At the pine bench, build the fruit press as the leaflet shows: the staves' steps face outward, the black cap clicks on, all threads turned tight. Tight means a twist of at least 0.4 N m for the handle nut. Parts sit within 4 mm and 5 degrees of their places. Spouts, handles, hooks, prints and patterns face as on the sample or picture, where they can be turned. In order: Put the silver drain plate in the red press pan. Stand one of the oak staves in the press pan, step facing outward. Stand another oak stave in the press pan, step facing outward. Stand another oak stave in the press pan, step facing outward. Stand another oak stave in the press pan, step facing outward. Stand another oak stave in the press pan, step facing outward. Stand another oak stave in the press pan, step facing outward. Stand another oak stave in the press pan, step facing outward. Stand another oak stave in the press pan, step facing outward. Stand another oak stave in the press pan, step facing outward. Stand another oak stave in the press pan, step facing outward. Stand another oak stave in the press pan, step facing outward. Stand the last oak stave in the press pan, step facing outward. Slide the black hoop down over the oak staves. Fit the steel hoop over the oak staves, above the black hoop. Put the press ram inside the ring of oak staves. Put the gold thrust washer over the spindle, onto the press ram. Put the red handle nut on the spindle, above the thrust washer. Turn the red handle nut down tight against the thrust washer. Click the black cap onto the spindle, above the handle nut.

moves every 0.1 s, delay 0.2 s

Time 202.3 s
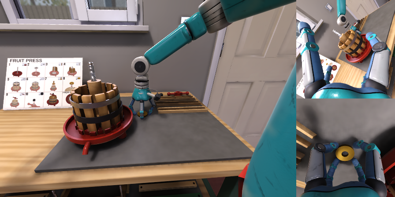C525 R494572361500600500400500498051t500469623i532500623m500533623r468500623e553476349 L431523290559513580579508440120t500567623i593500612m500434623r407500612e396525176 E454524

Rt500505500m500494500r499500500
Rt500501500i495500500r499500500
Ri501500500m500494499
Ri501500500m500493499
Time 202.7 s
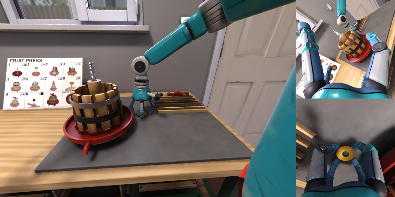C525 R494572361500600500400500498046t500472624i528500623m500532624r469500623e553476349 L431523290559513580579508440120t500567623i593500612m500434623r407500612e396525176 E454524

hold
Rt500503499i496500499m500496499r503500499
Rt500507498i490500497m500491497r508500498
Rt500511496i485500495m500486495r513500496
Rm500485494r513500496
